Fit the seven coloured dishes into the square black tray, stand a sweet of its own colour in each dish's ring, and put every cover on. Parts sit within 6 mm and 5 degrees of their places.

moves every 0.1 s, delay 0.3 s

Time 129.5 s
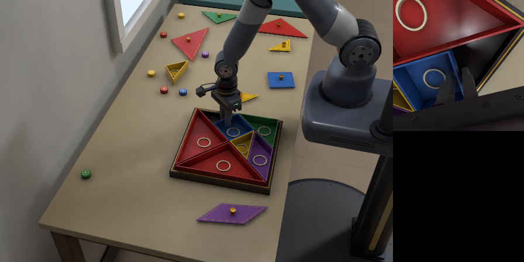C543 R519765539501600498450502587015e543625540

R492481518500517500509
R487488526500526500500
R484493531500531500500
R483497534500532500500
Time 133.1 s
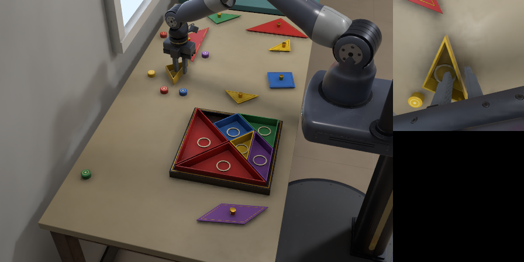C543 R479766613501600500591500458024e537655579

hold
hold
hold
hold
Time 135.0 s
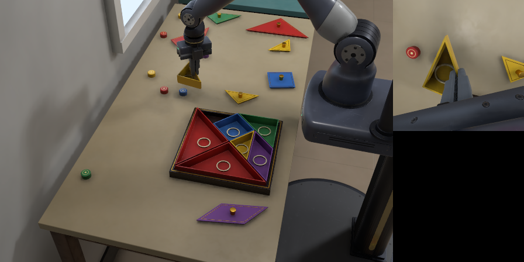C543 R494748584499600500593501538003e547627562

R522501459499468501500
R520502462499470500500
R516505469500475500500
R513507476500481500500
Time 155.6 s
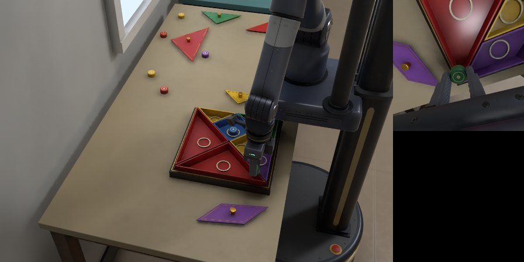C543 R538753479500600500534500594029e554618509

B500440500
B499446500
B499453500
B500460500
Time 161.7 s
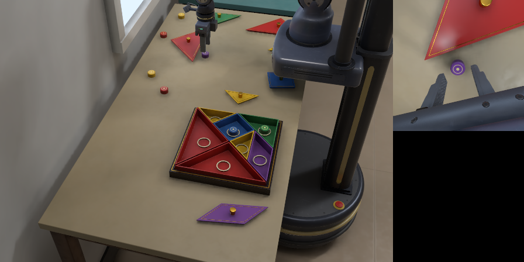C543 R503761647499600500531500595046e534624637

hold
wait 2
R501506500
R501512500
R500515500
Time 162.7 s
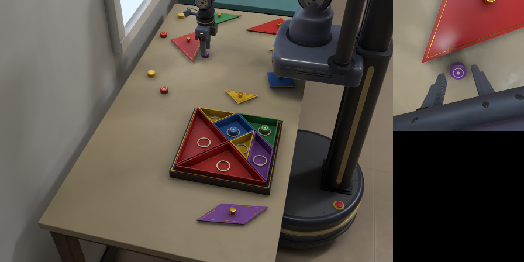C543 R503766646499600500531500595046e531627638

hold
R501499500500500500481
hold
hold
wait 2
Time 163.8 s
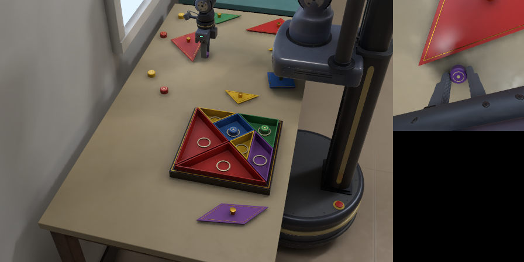C543 R503769646499600500531500595029e529630638

R501494500
R501486499
R503471492
R506461482
R509466467
R512478455
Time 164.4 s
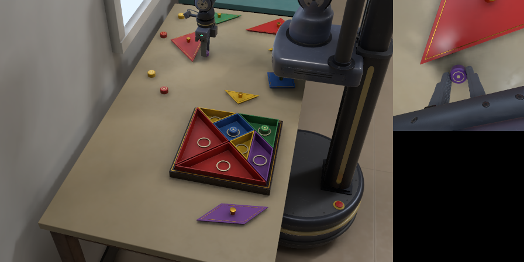C543 R503766646499600500531500595029e531627638

R514489449
R514496449499499500500
R514499448
R514500447
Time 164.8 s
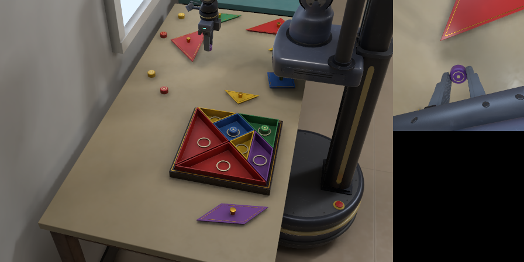C543 R507753633499600501531500595029e540616627

R515500446
R515500447
R514500448499499500500
R513500448
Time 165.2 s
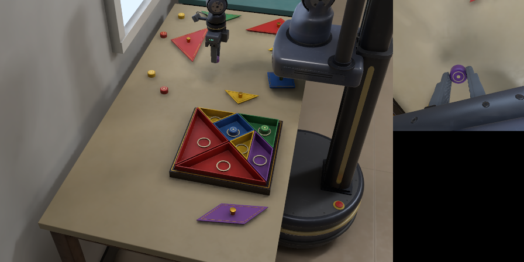C543 R513752610499600500531500595029e542613613

R514500446
R514500447
R514500447500499500500
R514500447
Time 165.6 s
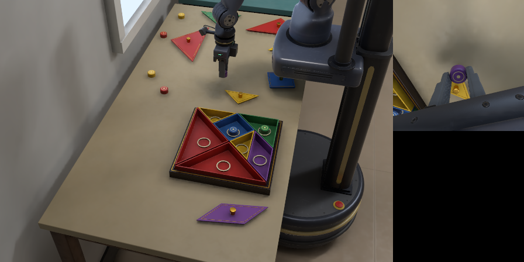C543 R520752587499600500530500595029e546613598

R514500446
R514500447
R514500447
R514500448499499500500
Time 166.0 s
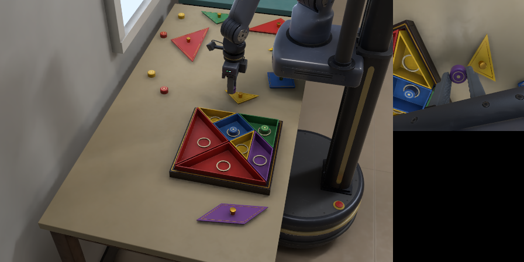C543 R526752564499600501529499596029e552615583

R514499447
R513499448
R513499448
R514500448499499499500
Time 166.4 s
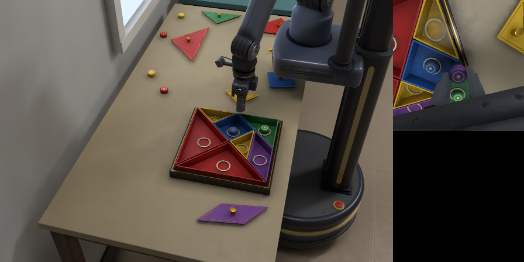C543 R532752541499600501528500596029e558618571

R514501448
R513502449
R511505458
R509508468
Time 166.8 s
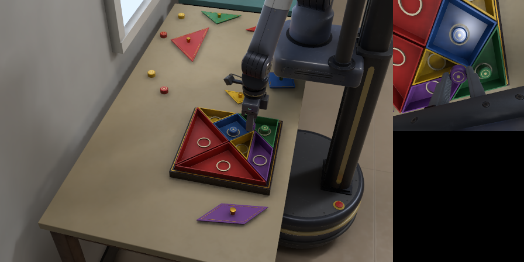C543 R539752518500600501528500596029e563624560

R505506482
hold
hold
hold
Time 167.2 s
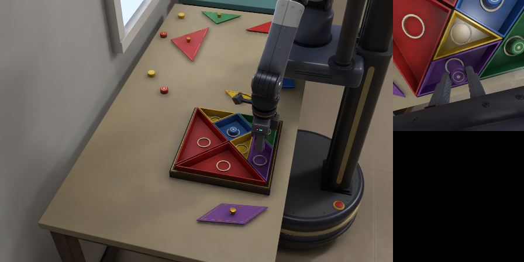C543 R544754499500600500527500596029e567632551

hold
hold
hold
R500499502
hold
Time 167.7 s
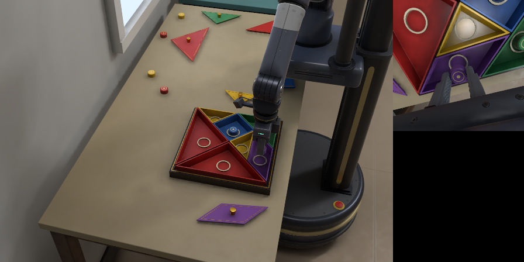C543 R544755498500600500527500596029e567633550

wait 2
R500504500
R500510500
R500514501
R500515501
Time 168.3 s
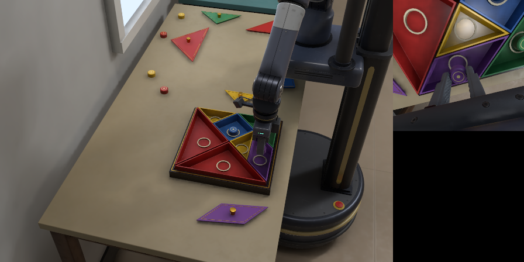C543 R544755498500600500527500596029e567633550

R500515501
R500513501
R500510501
R500506501
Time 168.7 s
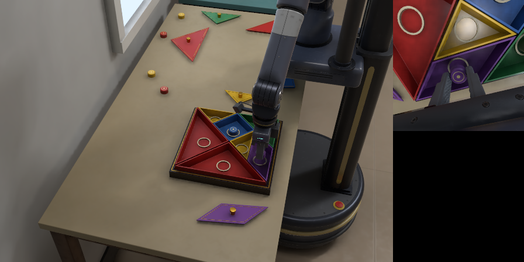C543 R544760498500600500527500596029e566636548

R500503501
hold
hold
R501500501500500500508
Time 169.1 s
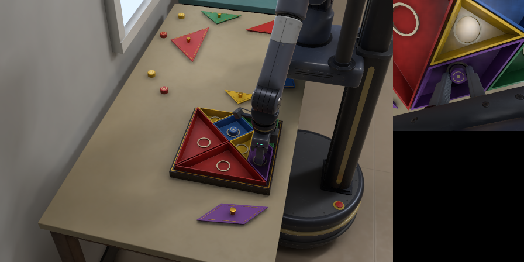C543 R544765498500600500527500596029e565639546

hold
hold
hold
R500492500
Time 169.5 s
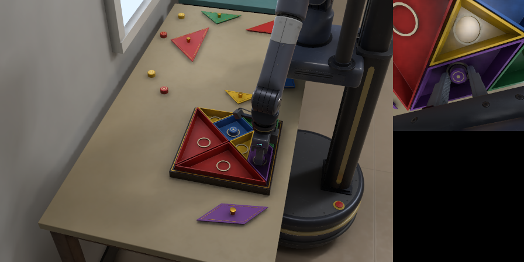C543 R544766498500600500527500596037e565639546

R500480500
R493473509
R481476524500499500500
R471484536500498500509
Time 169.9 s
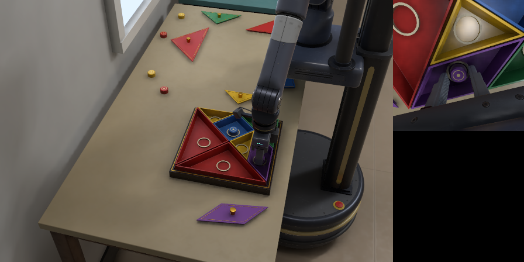C543 R544763498500600500527500596037e565639546

R467492541
R465497542500499500500
R465499542500498501500
R465500542
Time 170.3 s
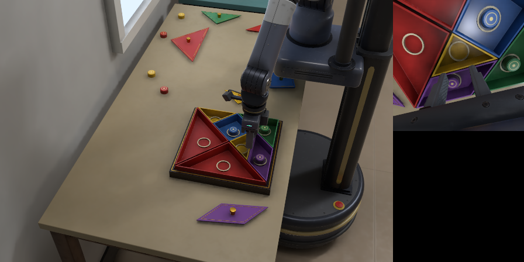C543 R535755508500600500525500597044e562631554

R466500542501498500500
R466499542
R466499542500499500500
R466499542500498501500
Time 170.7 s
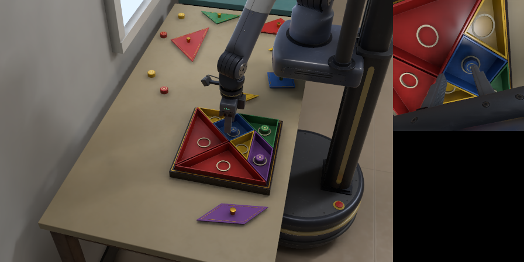C543 R519755526499600499523501597046e553627563

R466500542
R466500542500498500500
R466499542
R466499542501499500500
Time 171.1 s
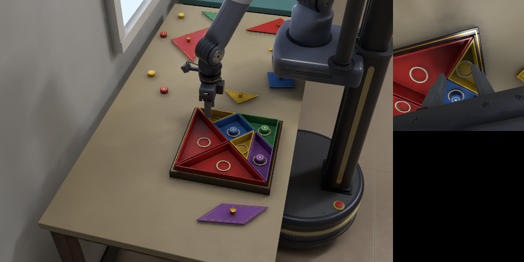C543 R504754544499600500521500598046e544626574

R466499542501498501500
R465500542
R466500542500499500500
R467501541500498500500
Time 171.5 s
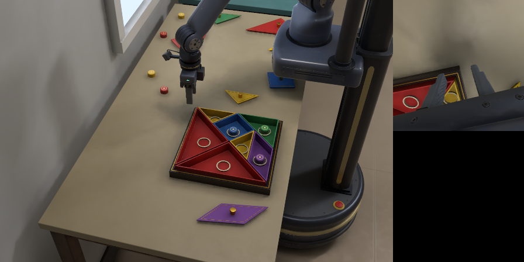C543 R489755562500600500518500598046e535628584

R467503541
R472509536
R479516527501499500500
R488515515
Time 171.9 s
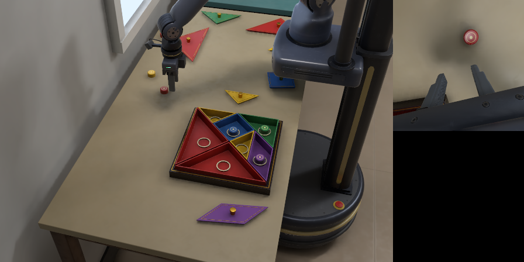C543 R473755579500600500516500599046e527632595

R496508507
hold
R501499500500500501500
hold
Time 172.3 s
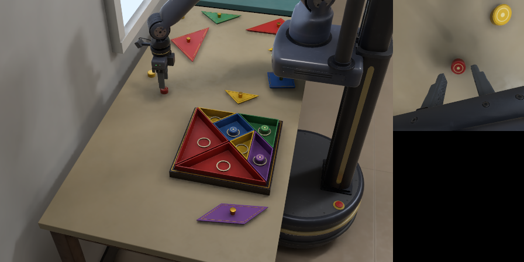C543 R465761589500600500515500599046e521639601

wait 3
R502498500
hold
R502499500
hold
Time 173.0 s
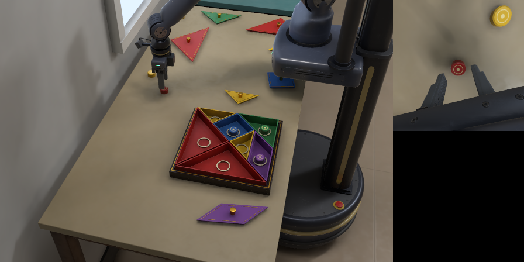C543 R465761589499600500515500599046e520639601

hold
R501506501
R501512501
R501515501
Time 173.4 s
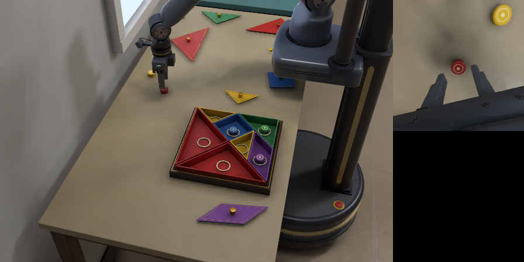C543 R465761589499600500515500599046e521639601

R501513500
R501510500
R501507501
hold
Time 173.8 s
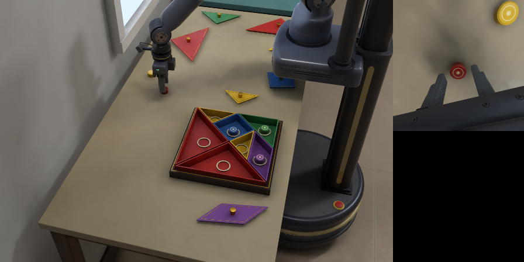C543 R465766589499600500515500599046e519642601

hold
R501499500499500500481
hold
R501499501500500500500
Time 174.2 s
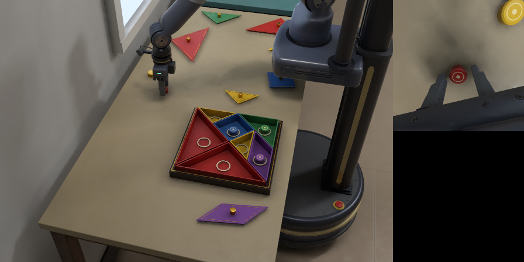C543 R465769589499600500515500599046e518644601

hold
hold
hold
R501493500
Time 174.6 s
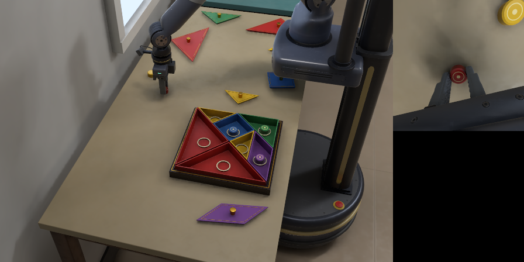C543 R465769589500600500515500599029e518644601

R502485499
R505471493
R509462485
R515465472500499500500
R521477461500499500500
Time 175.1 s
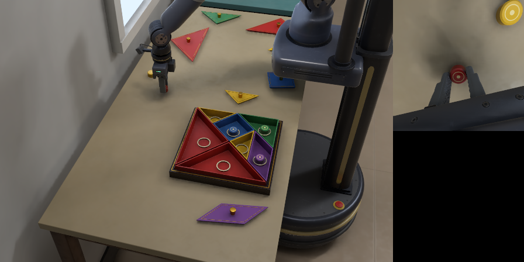C543 R465766589500600500515500599029e519642601

R524488455500499500500
R524495453
R525499453500499500500
R525499453
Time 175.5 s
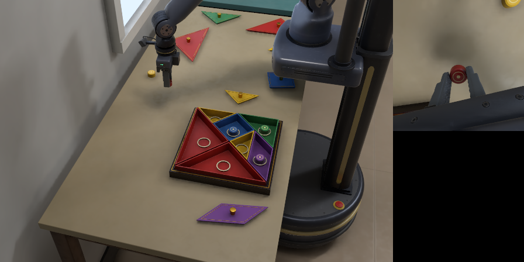C543 R471753577499600500514500599029e527632595

R524499453499499500500
R524499453
R524500452500499500500
R524499453500499500500
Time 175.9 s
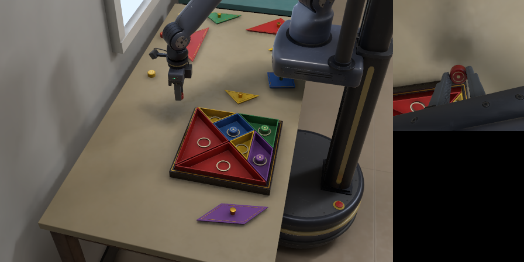C543 R482752557499600501513500599029e533631584

R524500453
R523502455499499500500
R520506462
R516508471
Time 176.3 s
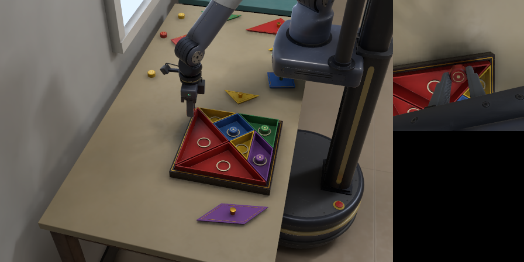C543 R492752536499600501511499599029e539632572

R508505484
R503501496
hold
hold
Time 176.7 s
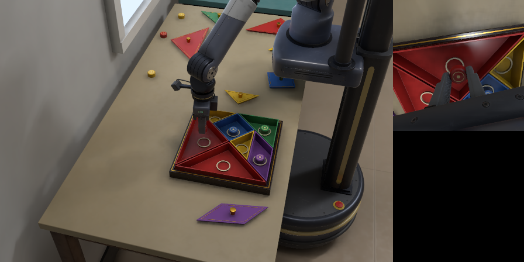C543 R501754519499600500510500599029e544636563

R500499500500499500500
hold
R500502501
R500507501
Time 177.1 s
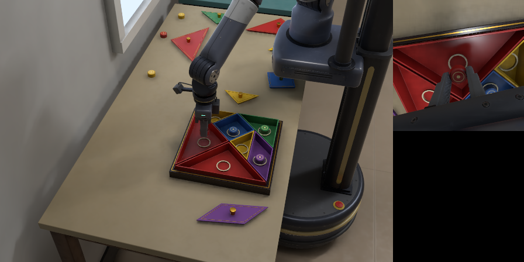C543 R502755518499600500510500599029e544637562

R500511501500501500500
R501514501
R501515501
R501515501
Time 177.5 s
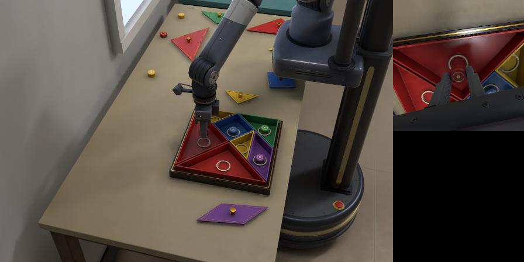C543 R501756518499600500509500600029e543638562

R500512501
R500508501
R500505500
hold
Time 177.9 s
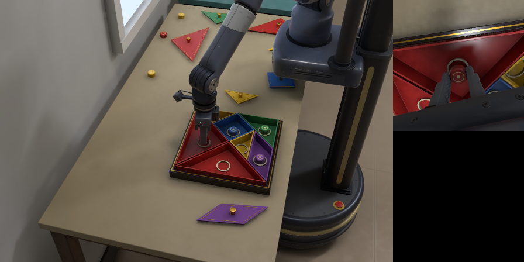C543 R501763518500600500510500599029e542642560

hold
R501499501
hold
R501499501500500500508
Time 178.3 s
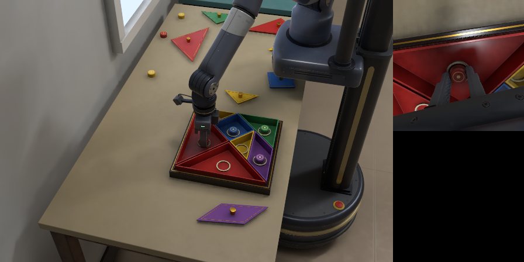C543 R501766518499600500510500599029e541644559

hold
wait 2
R500492501
R500480501
R498474511
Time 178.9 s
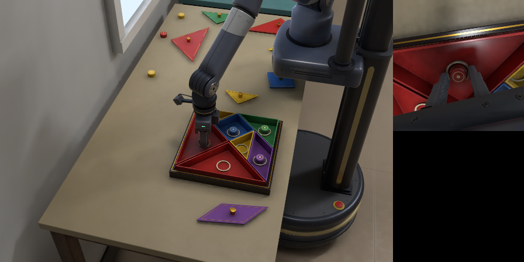C543 R501765518500600500510500599037e541644559

R494477531
R490483547500500500509
R489492552
R488497554
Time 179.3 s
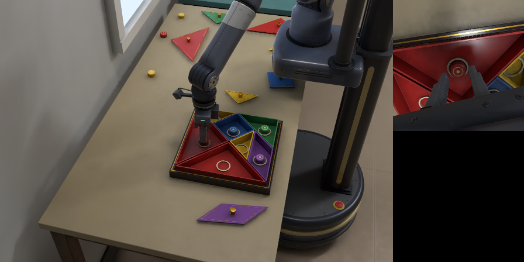C543 R501759519499600500510500599037e542639562

R488499555500501500500
R488499555
R488500554
R488500553
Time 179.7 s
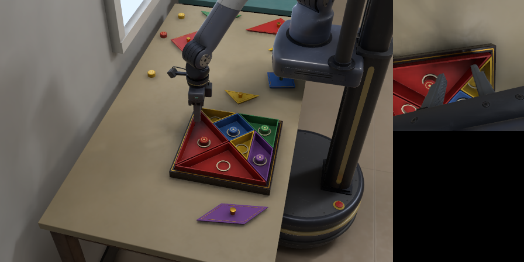C543 R495754541499600500510500599046e539631574

R488499555
R488499554
R488499554500501500500
R489500554
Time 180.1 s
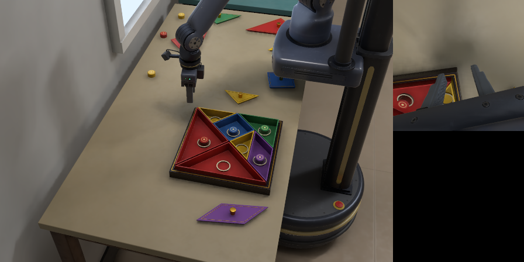C543 R489755564499600499511501599046e535627587

R489499554
R488499554
R488499554
R488500555501501500500
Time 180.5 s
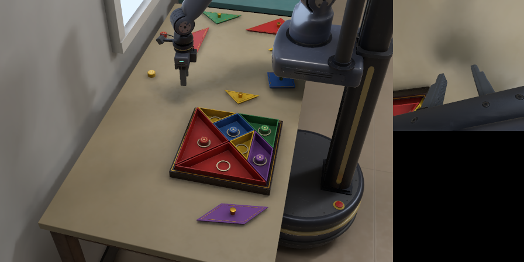C543 R484754587500600499512501599046e531626600

R488499554
R488499554
R488499553
R489500554
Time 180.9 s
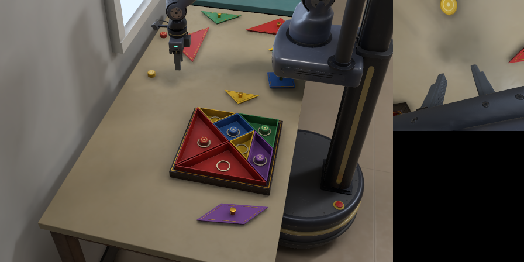C543 R478754611500600499512501599046e528627614

R489499554
R488499554500501500500
R488499554
R488500554501501501500
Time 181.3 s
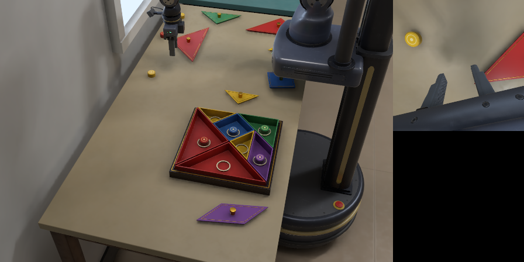C543 R472754634500600500513500599046e526630627

R488500554
R488501554
R489503552
R490509545
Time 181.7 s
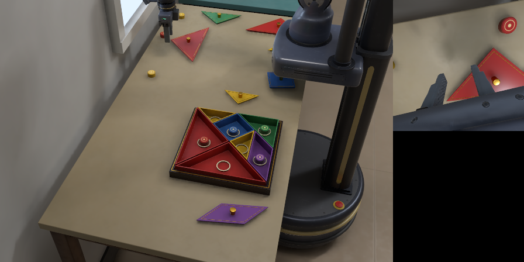C543 R466754657500600500514501599046e524636640

R493517534
R496516520
hold
R500500501
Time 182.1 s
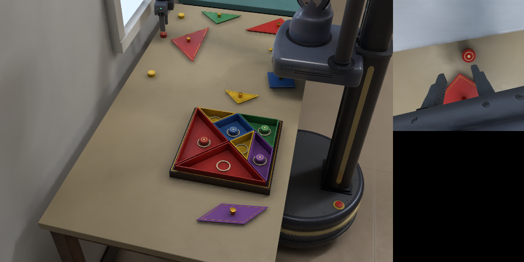C543 R460757680499600500514500599046e522647652

R501499499500501500500
hold
R501500500500500500500
R501503500
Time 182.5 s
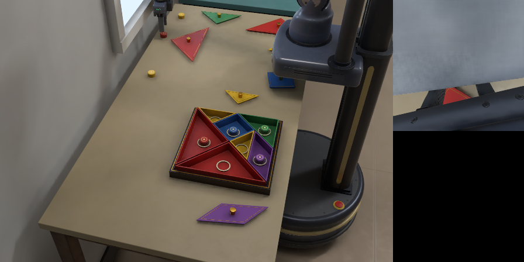C543 R459761685499600500514500599046e521652655

R501509499
R500514499
R500515499
R501512500
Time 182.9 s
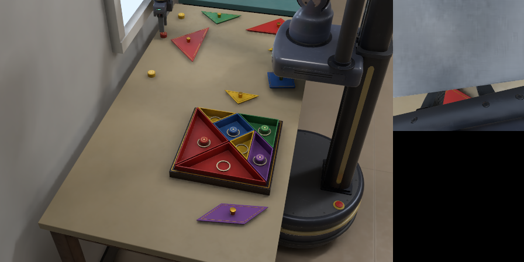C543 R459762685499600500514500599046e521653655

R501508500
R501504500
hold
hold
